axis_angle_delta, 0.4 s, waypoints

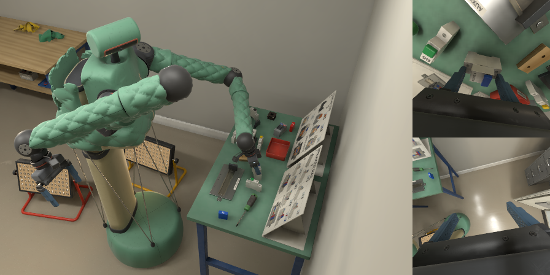R 104 -660 520, 41 -15 -90, -22 -97 6, 110. L 738 -36 61, 32 10 -94, -29 96 0, 67. Base. Camera 748 -1362 1534, -15 71 -69, 98 18 -3

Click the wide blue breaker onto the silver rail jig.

right position: 0.0 0.0 0.0; rotation: -0.74 -0.67 0.03 0.1
left position: 0.0 0.0 0.0; rotation: 0.76 0.65 0.04 0.1; gripper: 1.8
base: 0.0 0.0 0.0
